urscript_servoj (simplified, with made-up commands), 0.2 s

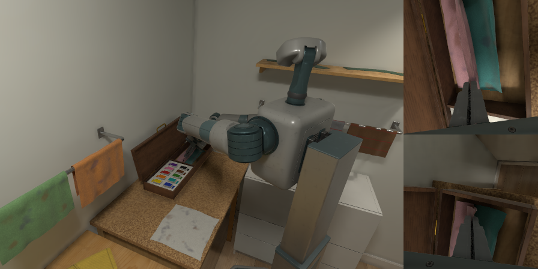R joints 58 27 -65 58 61 -54 -89, 838 -231 74, 43 21 -88, -79 -38 -48, 2. L joints 78 -9 -118 53 65 -66 14, 753 -57 74, 42 21 -88, -79 -38 -47, 2. Torso joints 883. Base. Camera -319 782 910, 66 -60 -44, -65 -75 4
right: servoj([1.0141, 0.4708, -1.1367, 1.0120, 1.0652, -0.9379, -1.5523])
right: rq_move(250)
left: servoj([1.3599, -0.1563, -2.0572, 0.9273, 1.1260, -1.1435, 0.2366])
left: rq_move(250)
set_torso([0.883])
set_base([0.000, 0.000, 0.0000])

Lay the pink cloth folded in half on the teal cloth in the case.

right: servoj([0.9652, 0.5135, -1.1370, 1.0799, 1.0382, -0.8999, -1.5207])
right: rq_move(251)
left: servoj([1.3352, -0.1679, -2.0769, 0.9592, 1.0812, -1.1485, 0.3074])
left: rq_move(251)
set_base([0.000, 0.000, -0.0003])
